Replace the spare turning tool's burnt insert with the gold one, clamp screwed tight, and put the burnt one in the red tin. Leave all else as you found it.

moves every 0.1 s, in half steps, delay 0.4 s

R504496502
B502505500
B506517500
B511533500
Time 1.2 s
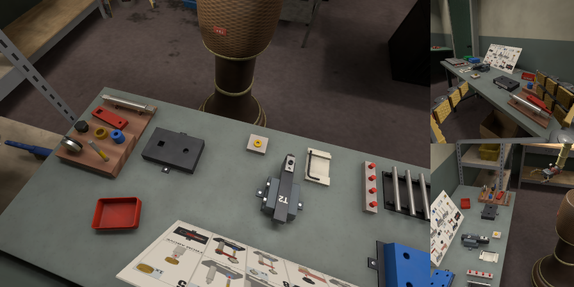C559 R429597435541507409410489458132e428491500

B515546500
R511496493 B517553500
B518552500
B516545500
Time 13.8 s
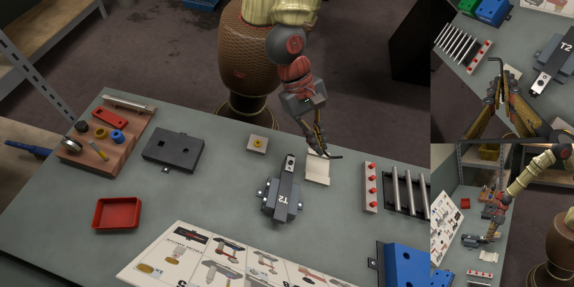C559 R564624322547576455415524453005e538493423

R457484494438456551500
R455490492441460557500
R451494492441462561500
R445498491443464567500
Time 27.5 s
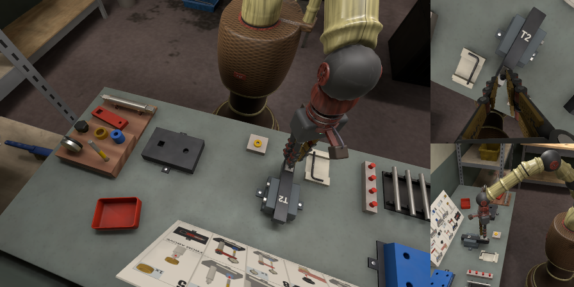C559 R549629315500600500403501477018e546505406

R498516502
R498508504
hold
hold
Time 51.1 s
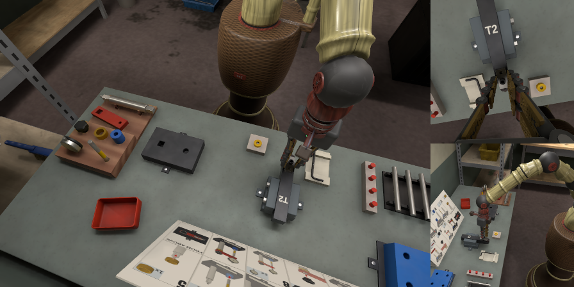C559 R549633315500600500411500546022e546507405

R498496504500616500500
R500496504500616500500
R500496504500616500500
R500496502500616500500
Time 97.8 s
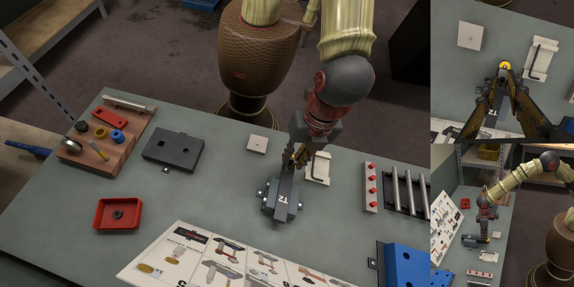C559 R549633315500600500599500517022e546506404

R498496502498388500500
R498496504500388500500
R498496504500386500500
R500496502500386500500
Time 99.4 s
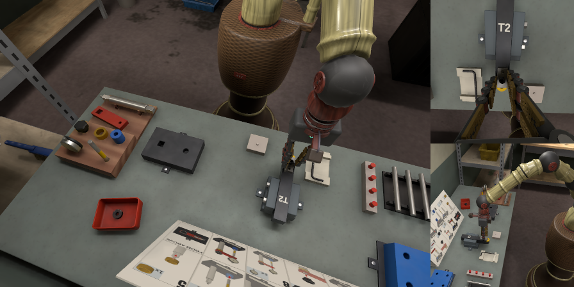C559 R549633315500600500402500521022e546507404

R500496504500500500500
hold
hold
R498496502
R496496502500508500500
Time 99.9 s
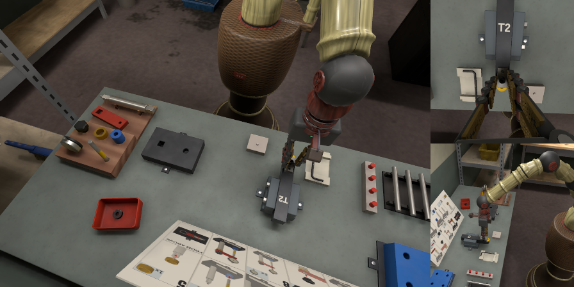C559 R549633315500600500402500522022e546507405

R496496502500544500500
R496496502500584500500
R496496502500608500500
R498496504500614502500
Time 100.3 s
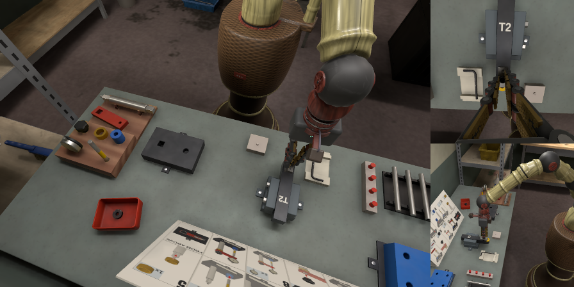C559 R549633315500600500402500522010e546507404

R498496504500614502500
R498496504500614502500
R498496504500614500500
R498496504500614500500
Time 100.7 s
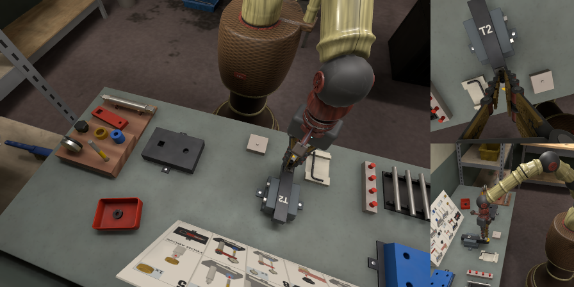C559 R549633315501600500429500570010e546507404

R498496504500614500500
R498496504500614500500
R498496504500614500500
R500496504500614500500
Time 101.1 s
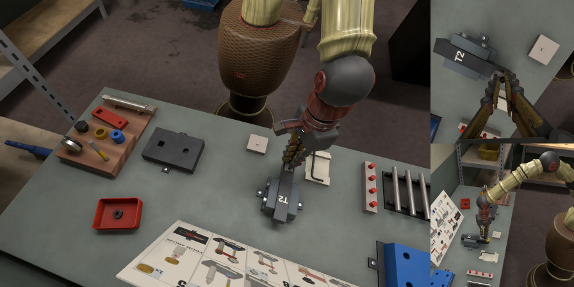C559 R549633315500600500500500600010e546507405

R500496504502612500500
R500496504500612498500
R500496504500614498500
R500496504500614500500
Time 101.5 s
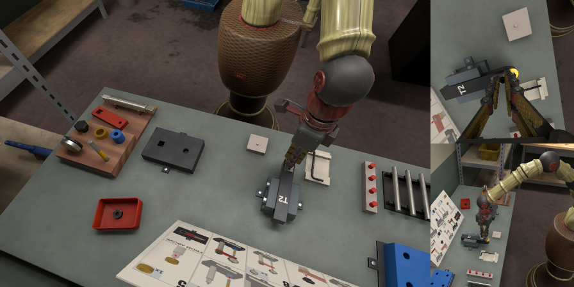C559 R549633315500600499570501571010e546507405

R500496504500614500500
R500496502500614500500
R500496502500614498500
R500496502500612498500
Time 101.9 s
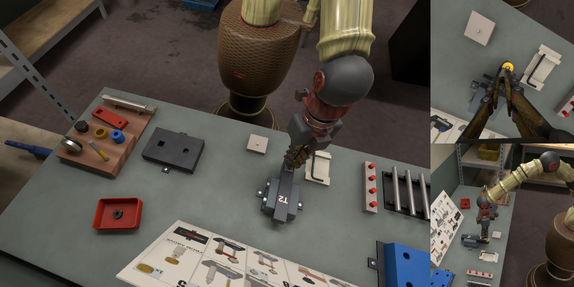C559 R549634315500600499599500511010e546507405

R500496502500612498500
R500496502500614500500
R500496502500614500500
R500496500498614500500
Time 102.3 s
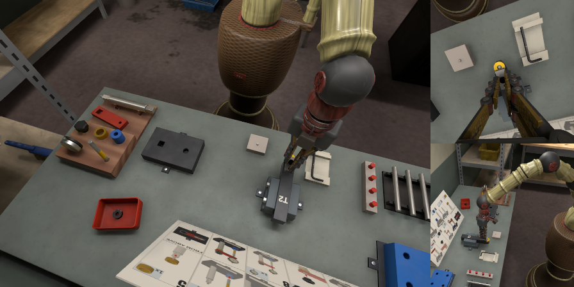C559 R549634315499600500578501438010e546507405

R500496500498614500500
R498496500498614500500
R498496500500612500500
R498496500500612500500
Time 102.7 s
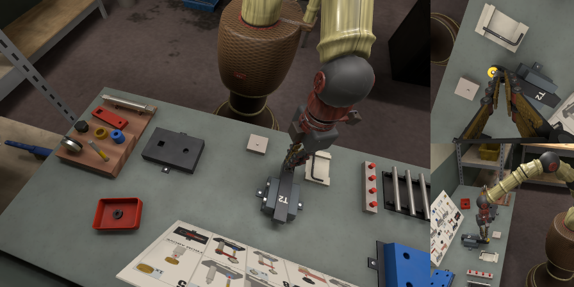C559 R549634316500600501502501400010e546507405

R498496500498614500500
R498496502498608500500
R498496502498570500500
R498496502500530500500
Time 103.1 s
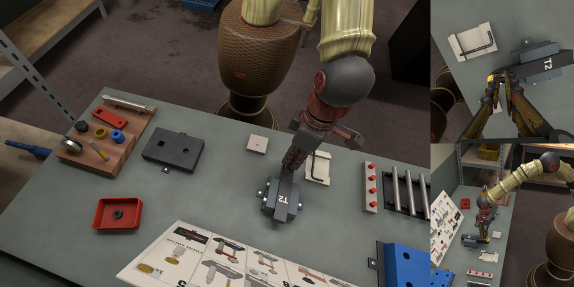C559 R549634315500600501432500427010e546508404

hold
hold
R496496502498498500512
hold
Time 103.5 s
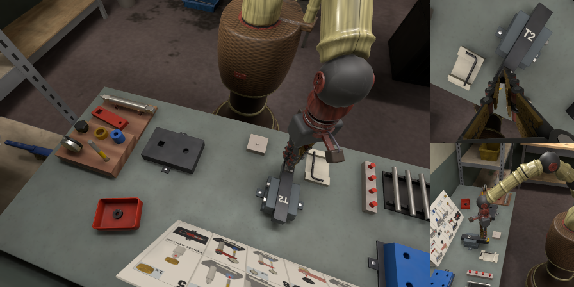C559 R549634315500600500402500479010e546508405

hold
hold
hold
hold
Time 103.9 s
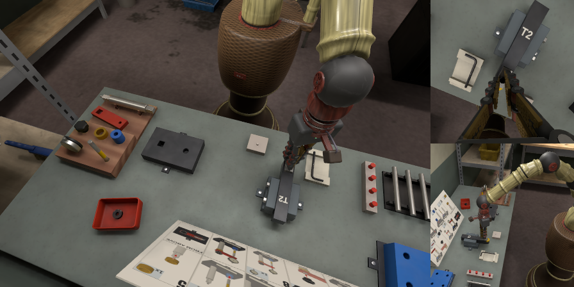C559 R549634315500600500402500480010e546507405

R502496504500492500500
R500496504500456500500
R500496502500414500500
R498496502500388500500
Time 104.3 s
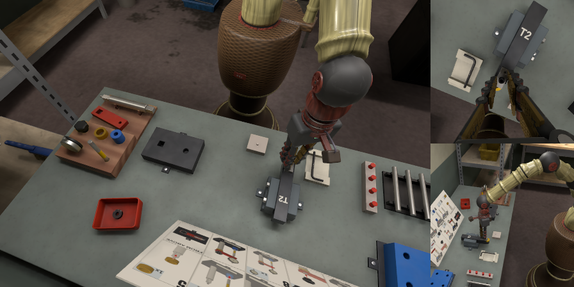C559 R549634315500600500402500479022e546507405

R498496504500382500500
R498496504500382500500
R500496504498382500500
R500496502498382500500
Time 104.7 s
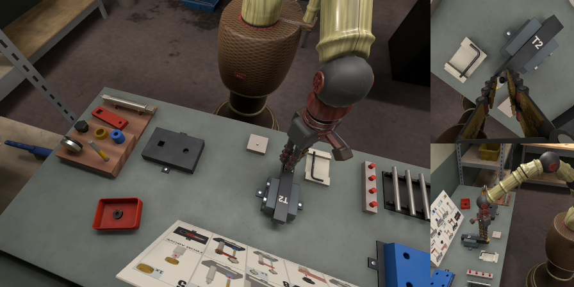C559 R549634315500600500417500444022e546507405

R498496504500382500500
R498496502500382500500
R498496502500384500500
R500496502500384500500
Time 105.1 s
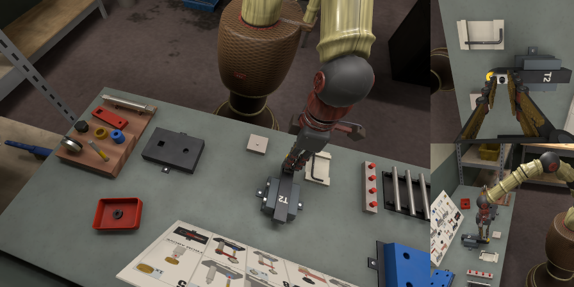C559 R549634315500600500494500400022e546507405

R500496502500382500500
R498496504500382500500
R498496504500382500500
R498496502500382500500
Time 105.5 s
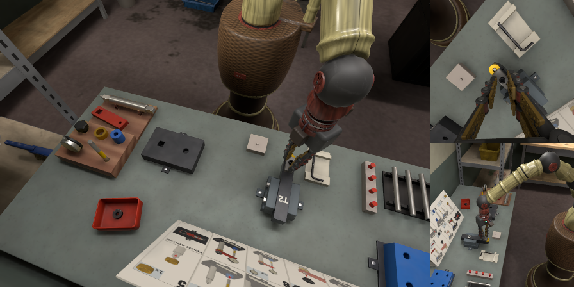C559 R549634315500600500567500426022e546508405

R500496502500382500500
R500496502500382500500
R498496504500382500500
R498496504500382500500
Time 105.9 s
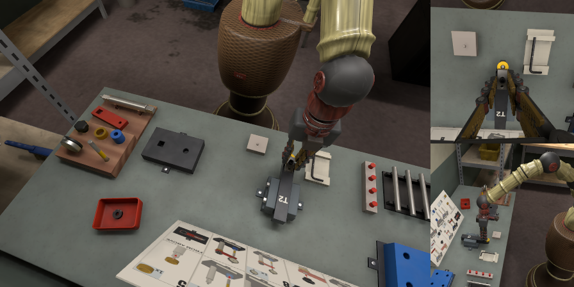C559 R549634315500600500600500498022e546508405

R498496502500384500500
R500496502500384498500
R500496502500382498500
R498496504498382500500
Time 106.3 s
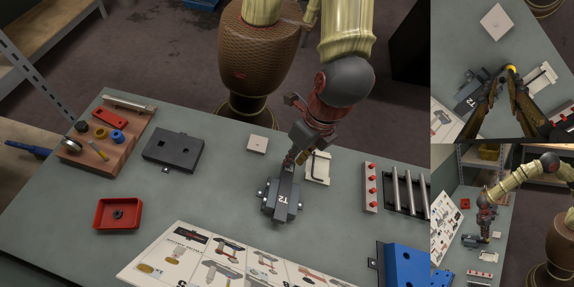C559 R549634315500600500570500571022e546508405

R498496504498382500500
R500496504500382500500
R500496502500382500500
R498498502500382500500
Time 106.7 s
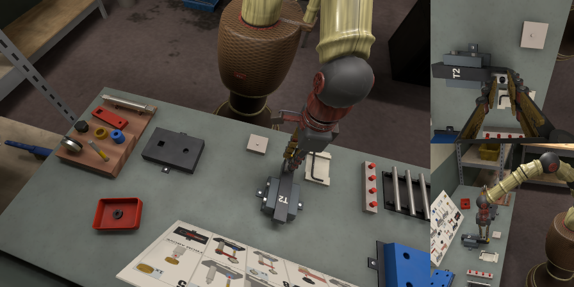C559 R549634315500600500497500600022e546508405

R498498504500390500500
R498496504500428500500
R500496504498470500500
hold
